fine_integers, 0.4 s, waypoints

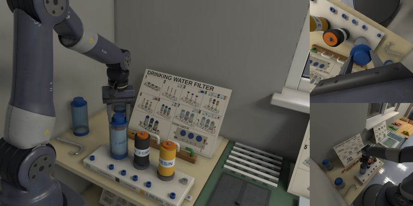R 439 8 202, 1 0 -100, -68 73 0, 52. Base. Camera -217 -490 686, 79 42 -45, 50 -87 6
43939,822,20166,-11538,29155,-9,5192,0,0,0

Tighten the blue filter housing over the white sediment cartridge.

44068,875,20372,-23794,20541,72,5192,1,12,-3
